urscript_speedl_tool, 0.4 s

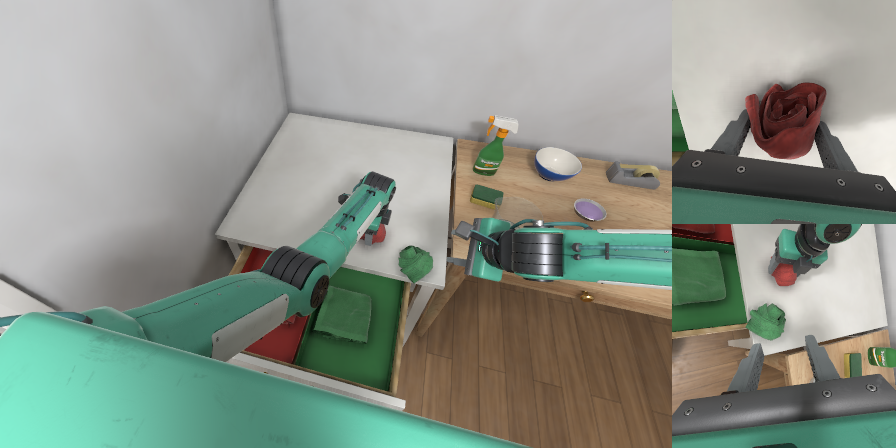R 261 576 384, -24 78 58, 21 -54 82, 50. L 112 790 584, 3 100 8, 36 -9 93, 74. Base. Head 14 52. Camera 1575, 0 79 61, 100 0 0

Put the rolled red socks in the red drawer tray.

speedl(in_tool([0.000, 0.000, 0.000, 0.00, 0.00, 0.00]), a=5) # right
rq_move(139) # right
speedl(in_tool([0.001, 0.000, 0.001, 0.00, 0.00, 0.00]), a=5) # left
rq_move(95) # left
set_base([0.000, 0.000, 0.000])
set_head([0.00, 0.00])
